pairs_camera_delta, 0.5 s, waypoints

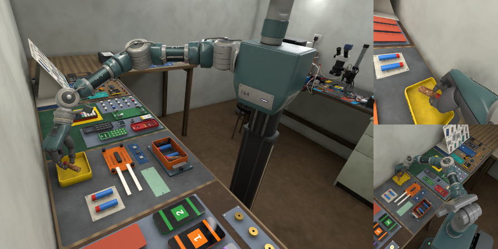R -408 133 756, 13 87 47, -36 48 -80, 5, tips 15 33 124, 15 62 125, 7 45 65, -10 42 58, -21 41 52. Base. Camera 591, 8 -85 -52

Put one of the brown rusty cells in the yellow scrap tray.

position x=-3 y=+26 z=+14 rotation rx=+0.2 ry=+0.1 rz=-0.3 grip=-5 thumb thumb_x=+1 thumb_y=+5 thumb_z=-1 index index_x=+1 index_y=-5 index_z=-1 middle middle_x=+0 middle_y=+0 middle_z=+0 ring ring_x=+0 ring_y=+0 ring_z=+0 little little_x=+0 little_y=+0 little_z=+1 | base forward=+0 left=+0 turn_left=+0.0
